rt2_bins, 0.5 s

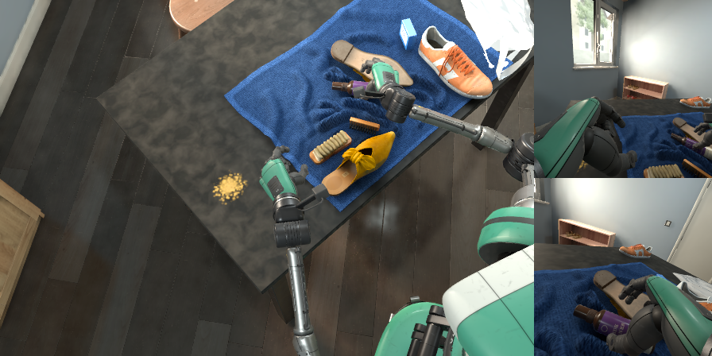R 519 -594 71, 47 -17 -87, 20 -93 30, 58, tips 15 11 124, 23 84 126, 6 84 125, -10 40 66, -21 40 59. L 572 -236 224, -3 -77 -63, -89 32 -34, 26, tips 15 -18 124, 15 -75 126, 6 -44 74, -10 -40 66, -21 -39 60. Camera 306 252 1307, 25 -35 -90, -91 -40 -10

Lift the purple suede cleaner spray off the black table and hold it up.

0 137 121 95 131 136 124 159 128 138 128 128 118 128 128 118 128 128 128 128 128 128 128 128 128 128 128 128 128 185 128 128 128 128 128 128 128 128 128 128 128 128 128 128 128
